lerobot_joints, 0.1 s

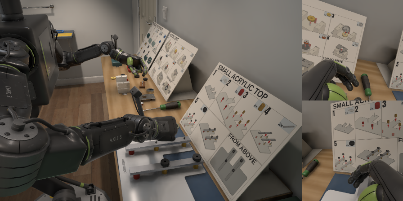R joints 71 76 -98 118 64 -11 70, 443 -197 100, 3 74 -67, 100 -2 2, 37, tips 15 21 124, 23 73 125, 6 73 125, -10 40 66, -21 39 59. L joints 0 49 -1 124 63 -48 58, 452 201 147, 17 -80 -58, -98 -21 0, 20, tips 15 -29 124, 24 -64 125, 6 -64 125, -10 -40 67, -21 -39 60. Torso joints 406. Base. Camera 266 -810 544, 21 86 -47, 97 -23 0
{"right_j1.pos": 70.6, "right_j2.pos": 76.5, "right_j3.pos": -97.6, "right_j4.pos": 117.6, "right_j5.pos": 64.2, "right_j6.pos": -11.1, "right_j7.pos": 69.8, "right_grip.pos": 39, "right_thumb_x.pos": 15.1, "right_thumb_y.pos": 20.7, "right_thumb_z.pos": 123.9, "right_index_x.pos": 23.4, "right_index_y.pos": 72.7, "right_index_z.pos": 124.9, "right_middle_x.pos": 5.8, "right_middle_y.pos": 73.0, "right_middle_z.pos": 125.2, "right_ring_x.pos": -9.5, "right_ring_y.pos": 39.7, "right_ring_z.pos": 66.0, "right_little_x.pos": -21.5, "right_little_y.pos": 39.0, "right_little_z.pos": 59.4, "left_j1.pos": -0.2, "left_j2.pos": 49.4, "left_j3.pos": -1.3, "left_j4.pos": 123.7, "left_j5.pos": 63.0, "left_j6.pos": -48.1, "left_j7.pos": 57.5, "left_grip.pos": 21, "left_thumb_x.pos": 15.3, "left_thumb_y.pos": -29.2, "left_thumb_z.pos": 124.2, "left_index_x.pos": 23.7, "left_index_y.pos": -64.2, "left_index_z.pos": 125.4, "left_middle_x.pos": 6.0, "left_middle_y.pos": -64.1, "left_middle_z.pos": 124.9, "left_ring_x.pos": -9.7, "left_ring_y.pos": -40.0, "left_ring_z.pos": 66.5, "left_little_x.pos": -20.7, "left_little_y.pos": -38.9, "left_little_z.pos": 59.7, "t1.pos": 406.2, "forward.pos": 0.0, "left.pos": 0.0, "turn_left.pos": 0.0}

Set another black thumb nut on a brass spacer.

{"right_j1.pos": 70.6, "right_j2.pos": 76.5, "right_j3.pos": -97.7, "right_j4.pos": 117.7, "right_j5.pos": 64.2, "right_j6.pos": -11.0, "right_j7.pos": 69.8, "right_grip.pos": 38, "right_thumb_x.pos": 15.2, "right_thumb_y.pos": 20.6, "right_thumb_z.pos": 123.9, "right_index_x.pos": 23.5, "right_index_y.pos": 71.9, "right_index_z.pos": 125.0, "right_middle_x.pos": 5.8, "right_middle_y.pos": 73.1, "right_middle_z.pos": 125.2, "right_ring_x.pos": -9.5, "right_ring_y.pos": 39.8, "right_ring_z.pos": 66.2, "right_little_x.pos": -21.3, "right_little_y.pos": 39.0, "right_little_z.pos": 59.4, "left_j1.pos": -0.1, "left_j2.pos": 49.4, "left_j3.pos": -1.4, "left_j4.pos": 123.8, "left_j5.pos": 62.9, "left_j6.pos": -48.2, "left_j7.pos": 57.6, "left_grip.pos": 21, "left_thumb_x.pos": 15.2, "left_thumb_y.pos": -29.1, "left_thumb_z.pos": 123.8, "left_index_x.pos": 23.8, "left_index_y.pos": -63.8, "left_index_z.pos": 125.1, "left_middle_x.pos": 5.9, "left_middle_y.pos": -64.6, "left_middle_z.pos": 125.4, "left_ring_x.pos": -9.9, "left_ring_y.pos": -40.1, "left_ring_z.pos": 65.9, "left_little_x.pos": -21.2, "left_little_y.pos": -39.0, "left_little_z.pos": 59.8, "t1.pos": 406.2, "forward.pos": 3.4, "left.pos": 44.6, "turn_left.pos": 0.0}
